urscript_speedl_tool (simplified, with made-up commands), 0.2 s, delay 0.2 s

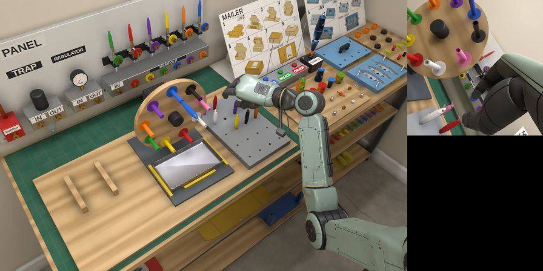R 115 752 835, -38 74 55, -82 -54 17, 16, tips 20 31 149, 20 81 150, 8 51 88, -13 48 79. Base. Camera 1732, 2 74 67, 100 -3 0

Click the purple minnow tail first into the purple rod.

speedl(in_tool([-0.086, -0.022, 0.093, 0.64, 0.43, 0.16]), a=5)
rq_move(220)
set_thumb([0.000, 0.000, 0.000])
set_index([0.000, 0.000, 0.000])
set_middle([0.000, 0.000, 0.000])
set_ring([0.000, 0.000, 0.000])
set_base([0.000, 0.000, 0.00])
